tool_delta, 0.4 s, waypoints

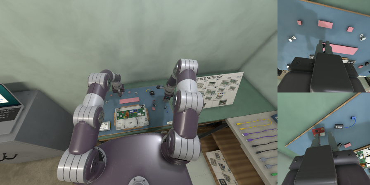R 236 799 490, 0 100 0, -25 0 -97, 30. L -168 785 530, 0 100 1, 99 0 15, 11. Base. Camera 853, 0 82 58, 100 0 0

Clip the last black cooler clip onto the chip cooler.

R501499500500500499500 L394531494500499499489 B500500500
